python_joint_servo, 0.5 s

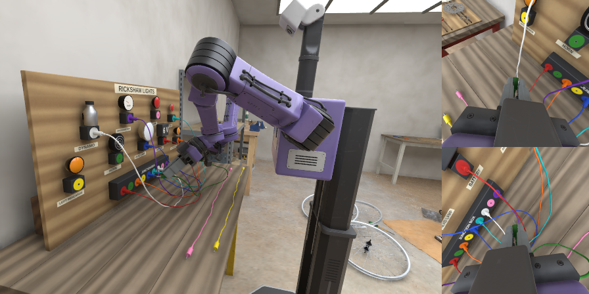R joints 118 28 50 132 21 99 -49, 463 -143 147, 67 -28 -69, -63 -69 -34, 12. L joints 122 29 49 127 26 108 -79, 483 188 179, 61 47 -64, 61 -79 -1, 12. Torso joints 780. Base. Camera 192 827 435, 17 -96 -22, -98 -19 6
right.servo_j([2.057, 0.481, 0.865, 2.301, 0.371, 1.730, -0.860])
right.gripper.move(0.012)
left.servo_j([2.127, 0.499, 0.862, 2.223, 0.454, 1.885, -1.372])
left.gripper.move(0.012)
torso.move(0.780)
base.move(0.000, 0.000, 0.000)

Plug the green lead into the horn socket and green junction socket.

right.servo_j([1.918, 0.300, 1.005, 2.083, 0.263, 1.498, -0.883])
right.gripper.move(0.000)
left.servo_j([2.157, 0.629, 0.876, 2.184, 0.426, 1.569, -1.583])
left.gripper.move(0.000)
